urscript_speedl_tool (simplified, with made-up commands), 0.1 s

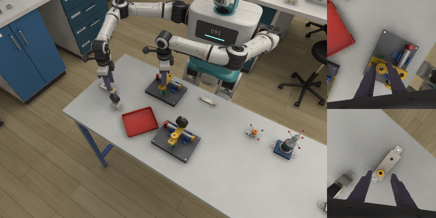R -294 905 806, 0 100 0, 5 0 100, 51. L 4 839 773, 0 100 0, -3 0 100, 30. Base. Camera 959, 0 82 58, 100 0 0

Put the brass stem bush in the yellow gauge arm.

right: speedl(in_tool([0.000, 0.000, 0.000, 0.00, 0.00, 0.00]), a=5)
right: rq_move(153)
left: speedl(in_tool([0.000, 0.000, 0.000, 0.00, 0.00, 1.40]), a=5)
left: rq_move(215)
set_base([0.000, 0.000, 0.00])
